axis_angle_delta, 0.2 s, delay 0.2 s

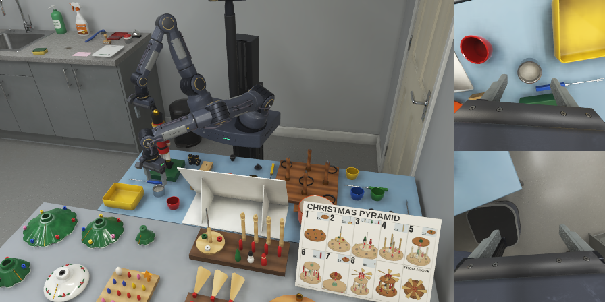R 271 -380 891, 0 0 -100, 0 -100 0, 110. L 618 -49 831, 0 1 -100, 0 -100 -1, 80. Base. Camera 1569 946 1902, -69 -44 -58, -50 86 -6

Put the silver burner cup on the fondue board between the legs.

right position: 0.0 0.0 0.0; rotation: 0.83 0.56 0.06 0.1
left position: 0.0 0.0 -0.5; rotation: -1.00 -0.06 0.04 0.4
base: 0.0 0.0 0.0
